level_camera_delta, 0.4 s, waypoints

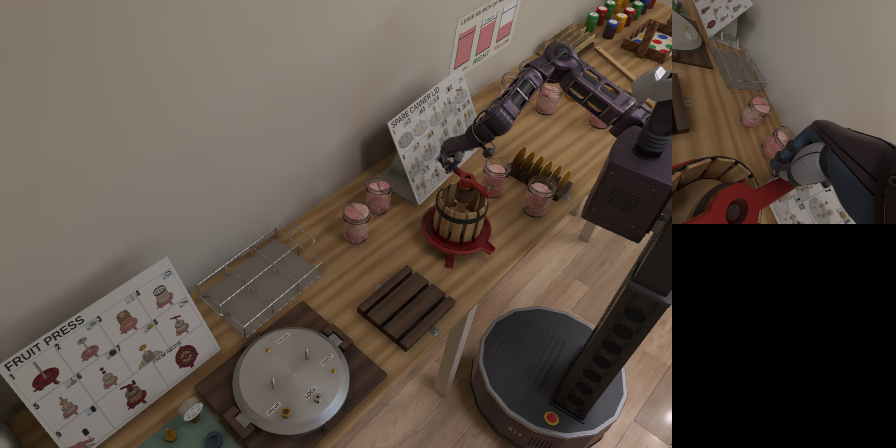R 319 1071 1193, 0 100 0, -97 0 26, 0, tips 13 37 104, 20 43 106, 5 42 105, -8 34 51, -18 34 47. Base. Camera 1331, 0 74 68, 100 0 0

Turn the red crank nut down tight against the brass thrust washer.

R493500488498500500500t500503499i499498499m500499499r500500501l500500500 B500500500
